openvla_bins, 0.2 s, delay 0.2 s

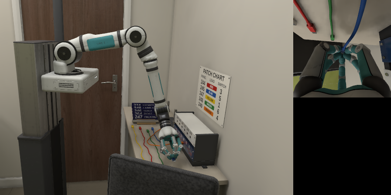R 130 289 1126, 19 88 -44, 79 -40 -46, 10, tips 0 -18 144, 18 1 143, 6 8 140, -7 9 141, -8 -4 140. Base. Camera 651, 5 -96 -27

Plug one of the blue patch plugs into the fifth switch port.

128 117 134 129 100 124 0 128 128 128 128 128 128 128 128 128 128 128 128 128 128 128 128 128 128
